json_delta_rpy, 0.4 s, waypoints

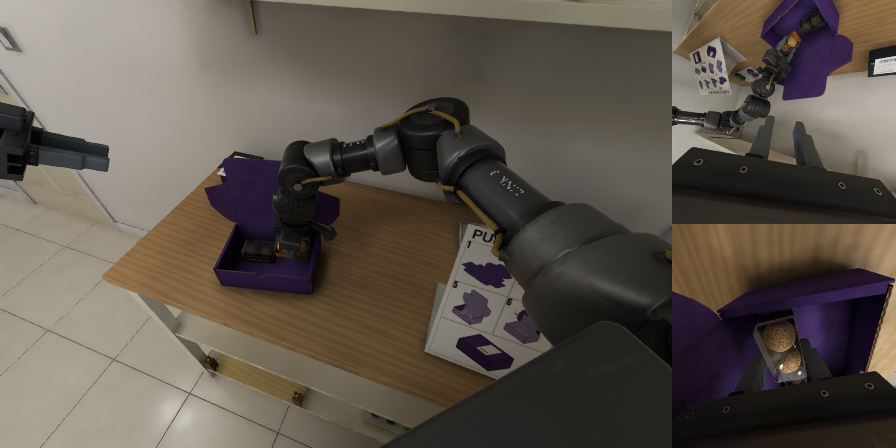R 627 -130 76, 29 7 -95, -84 50 -22, 45. L 619 137 420, 8 -84 -53, 100 9 0, 28. Base. Head -24 46. Camera 124 -33 672, 64 -28 -72, -40 -91 0

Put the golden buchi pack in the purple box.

{"right": {"position": {"x": 7.2, "y": -4.1, "z": -38.4}, "rotation": {"roll": 0.0, "pitch": -0.2, "yaw": 0.0}, "grip": 0.39}, "left": {"position": {"x": 0.1, "y": 0.6, "z": -0.2}}, "base": {"forward": 0.7, "left": 0.0, "turn_left": 0.0}, "head": {"pan": 0.2, "tilt": 0.0}}
